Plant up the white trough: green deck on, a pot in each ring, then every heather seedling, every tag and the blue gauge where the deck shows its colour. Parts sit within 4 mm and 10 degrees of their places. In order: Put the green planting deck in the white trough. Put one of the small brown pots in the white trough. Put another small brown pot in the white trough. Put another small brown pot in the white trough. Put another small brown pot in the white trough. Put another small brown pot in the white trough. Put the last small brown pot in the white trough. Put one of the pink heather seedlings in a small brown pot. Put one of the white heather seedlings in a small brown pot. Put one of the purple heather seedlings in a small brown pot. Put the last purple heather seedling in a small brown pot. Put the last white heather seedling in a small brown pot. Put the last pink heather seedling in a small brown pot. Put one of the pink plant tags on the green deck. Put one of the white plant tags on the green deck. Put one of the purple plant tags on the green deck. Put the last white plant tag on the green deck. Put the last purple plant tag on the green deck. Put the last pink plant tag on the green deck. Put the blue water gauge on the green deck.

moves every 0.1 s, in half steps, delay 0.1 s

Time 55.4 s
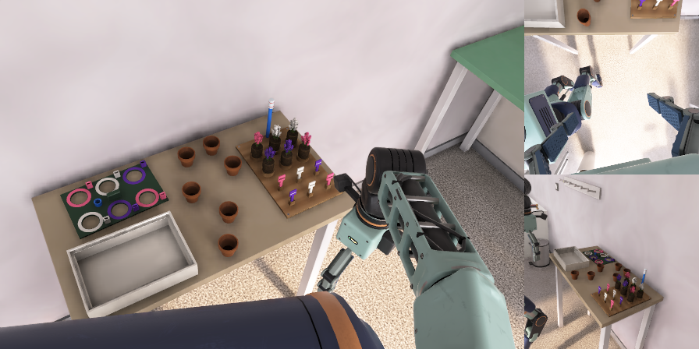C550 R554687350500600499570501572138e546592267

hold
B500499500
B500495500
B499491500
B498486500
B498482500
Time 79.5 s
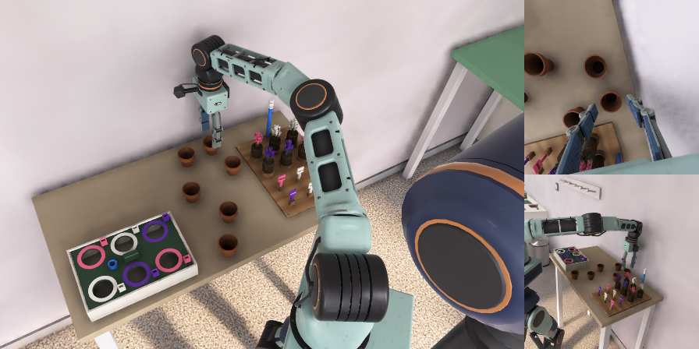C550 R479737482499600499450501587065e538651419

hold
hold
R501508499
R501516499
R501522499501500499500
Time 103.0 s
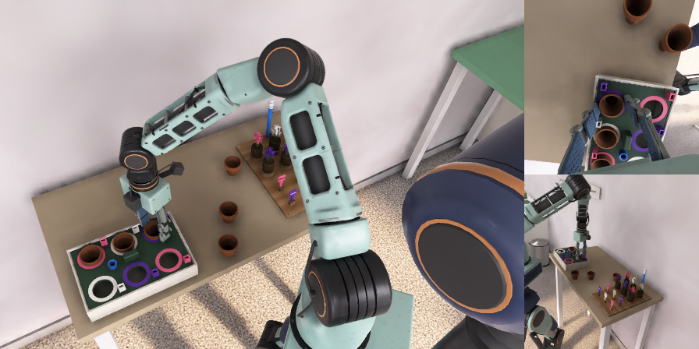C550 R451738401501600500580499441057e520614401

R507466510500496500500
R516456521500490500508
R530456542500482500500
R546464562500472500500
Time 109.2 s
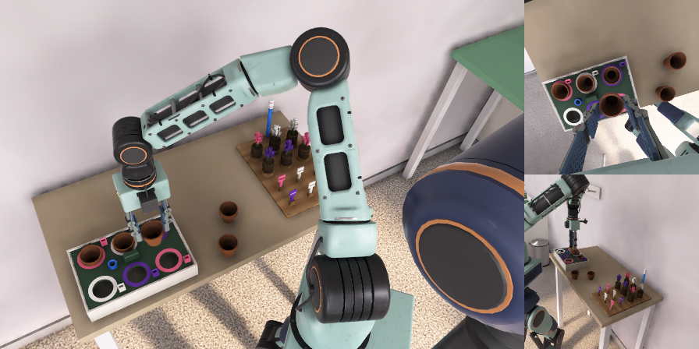C550 R453718385501600500588499547050e531609399

R464522436500496500500
R475530454
R482534472499498501500
R493528487
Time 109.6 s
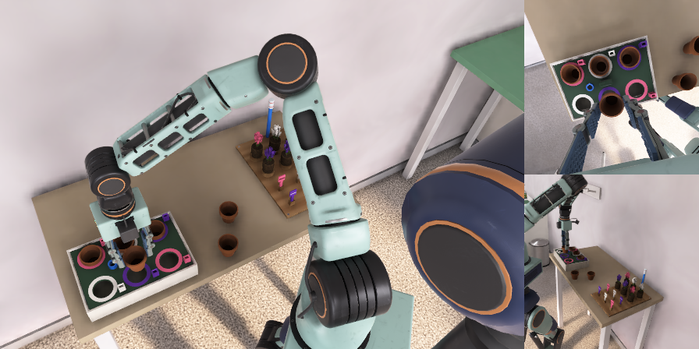C550 R446725372501600500587499549050e517612397

R497518497
R501510499
R500504500
hold
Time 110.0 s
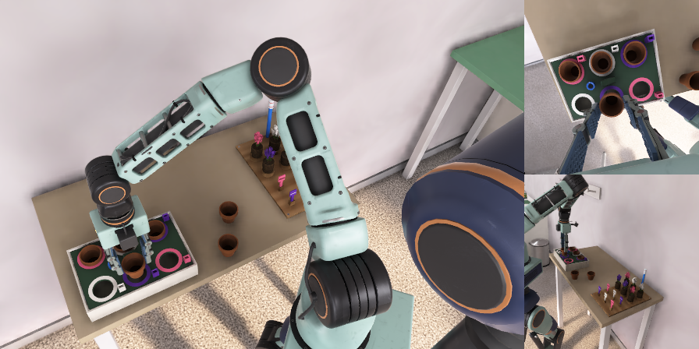C550 R445727372501600499587500550050e516613398

hold
hold
R501506499
R501514499501498501500
R501520499
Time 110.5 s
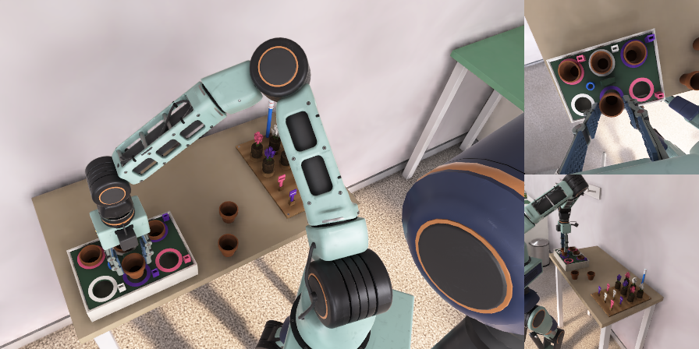C550 R445728372501600499587500550050e516613398

R500522500
R501528501
R500528500
R499524499
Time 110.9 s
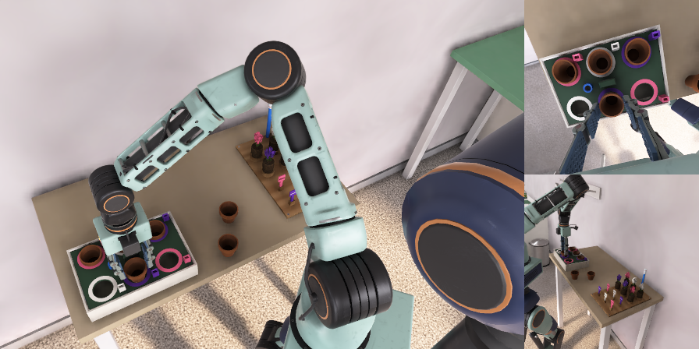C550 R445734372500600500586500550050e514615399

R500518500
R501512501
R500508500500500500510
R500506500500500500507
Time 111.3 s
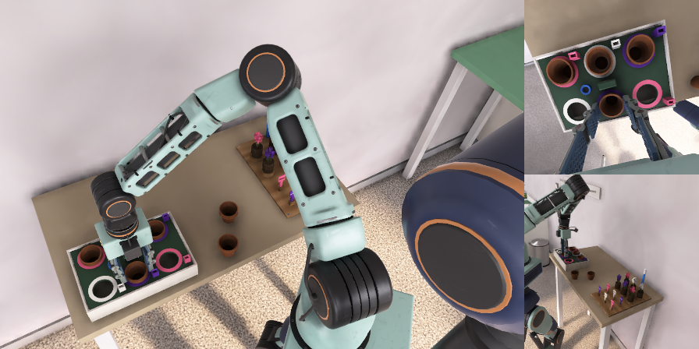C550 R445737372500600500586500550050e512617399

hold
hold
hold
hold
R500490500
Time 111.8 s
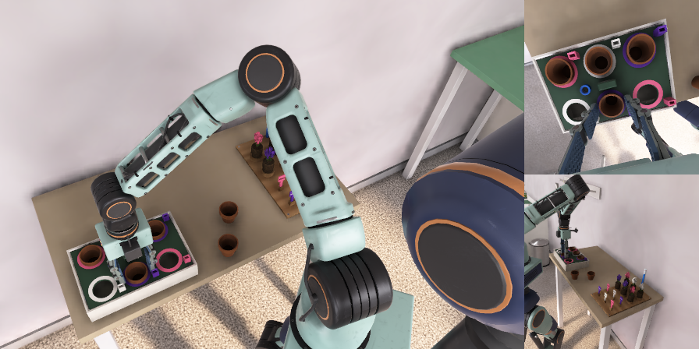C550 R445738372500600500586500550057e512618399

R501480501
R511468505
R526462511500498500508
R550464523500494500500e560476507
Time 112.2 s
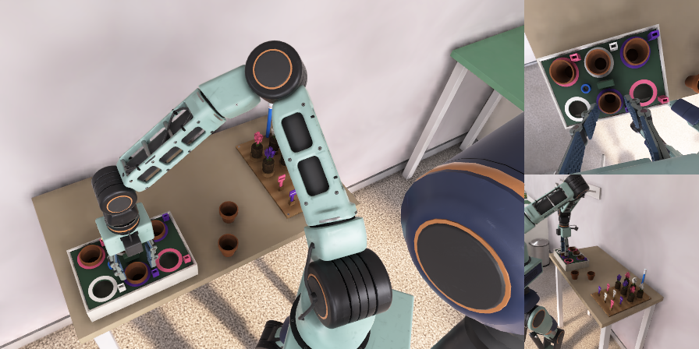C550 R447733372500600500586500551057e514615399

R569468535500492500500
R582480541499490499500
R589488543500490497500
R593496544500490497500
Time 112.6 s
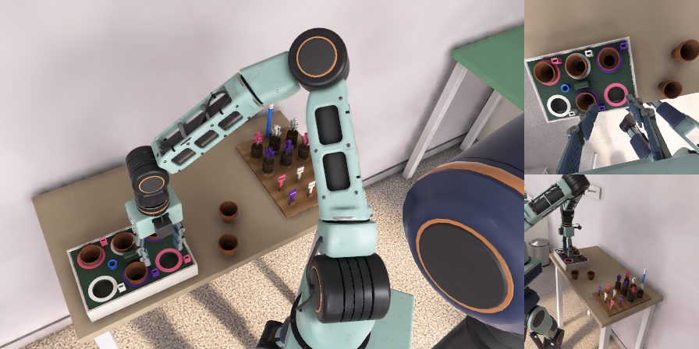C550 R463727380500600500583500556065e531609400

R593502544500490500500
R589508543500490500500
R585514541500490497500
R573520536500492497500
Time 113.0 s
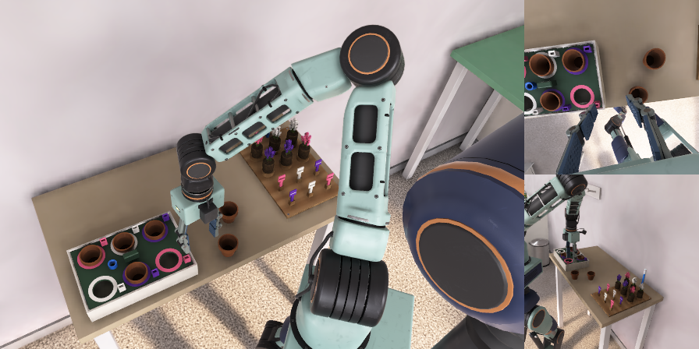C550 R483728389500600500578500562065e551606398

R562524531501492499500e552512500
R547528523
R533530515499496499500
R516526507
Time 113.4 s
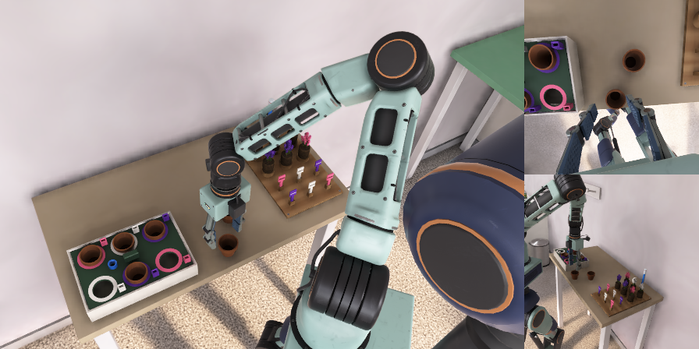C550 R496734395500600499575501567065e564609399

R507518504501500499500
R501510501
hold
hold
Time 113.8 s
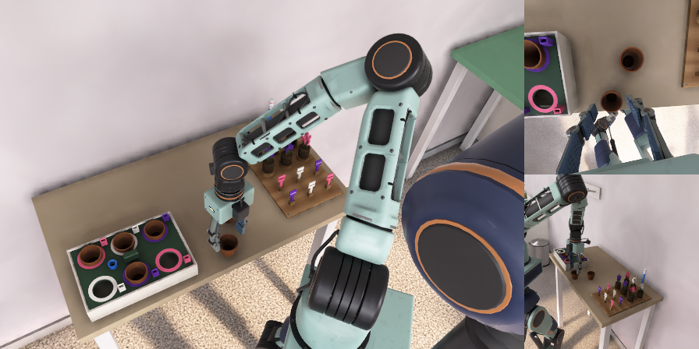C550 R497737396500600500574500567065e563610400

hold
hold
R500508500
R500516500
R500520500
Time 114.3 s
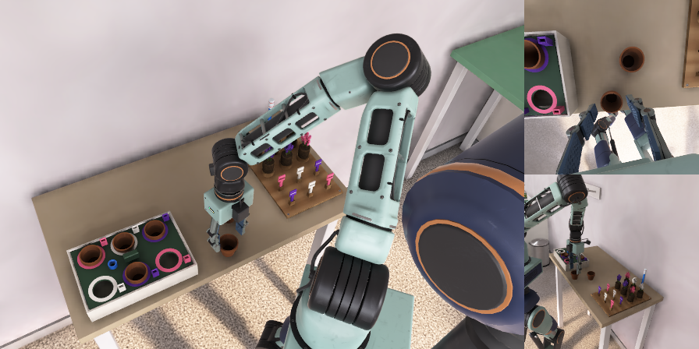C550 R497738396501600500575500567065e563610400

R501520499
R501516499
R500510500
R500506500
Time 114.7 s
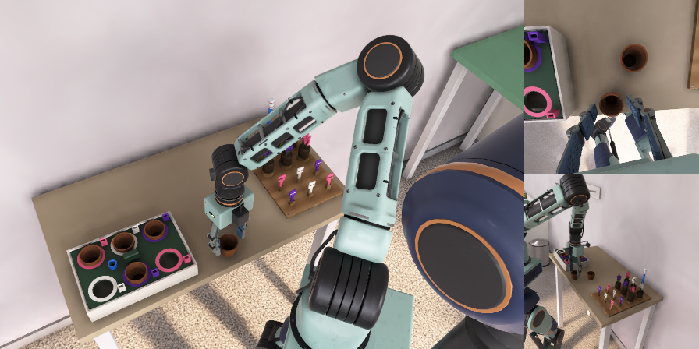C550 R497742395501600500575500567065e561613402

R500502500
R500500500
R500500500500500500479
hold
hold
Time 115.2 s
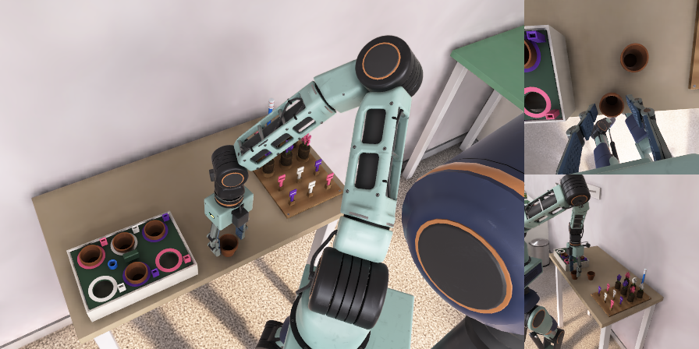C550 R497742395501600500575500567065e561613403

hold
hold
hold
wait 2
R500490500
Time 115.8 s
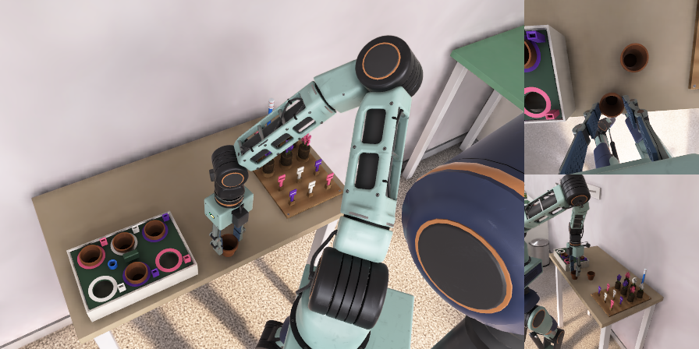C550 R497742395500600500575500567050e561613403

R497478500500498500500
R490460496500492500500
R479446491500484500500
R467442485500476500500
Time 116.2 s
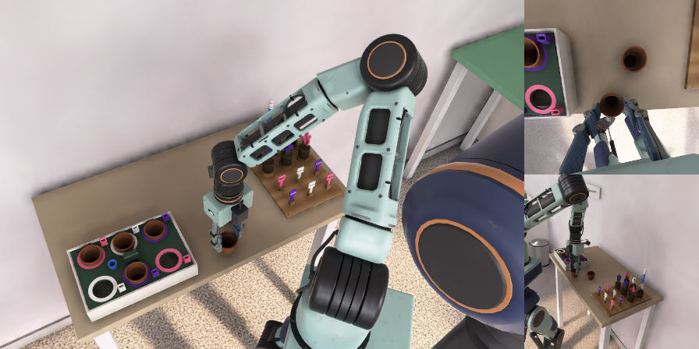C550 R496737395500600500573500569050e562610401

R458446483499468501500
R454456482499466501500
R454466482500466500500
R456472480499466499500
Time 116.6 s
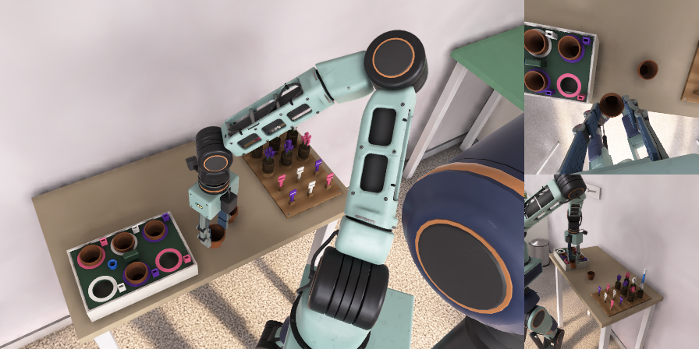C550 R486725391500600500553500585050e559608399

R454476479500464500500
R456482480500464500500
R454486482500464500500
R454490482500466500500
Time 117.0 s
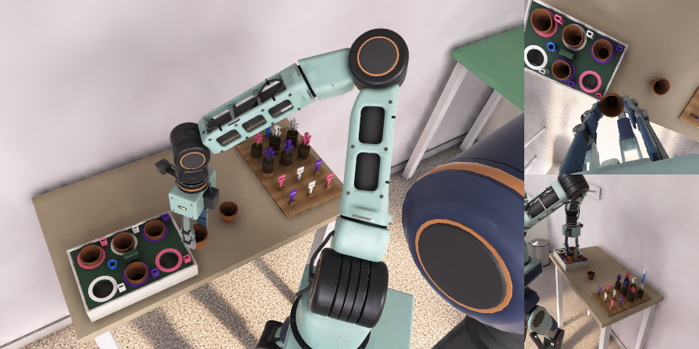C550 R478720388501600500532500595050e553609401

R454496482499466501500e461522518
R454504482499464501500e460528520
R458516483500466500500e455528518
R464528485501474501500e457526514
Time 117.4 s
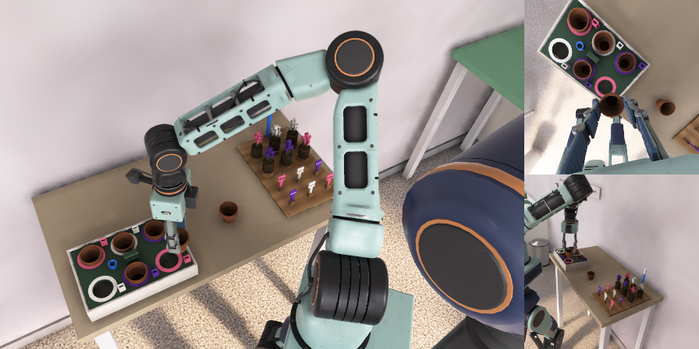C550 R468719384501600499505501600050e544613405

R476534491501482501500e466524512
R489530495
R496520499
R500510500
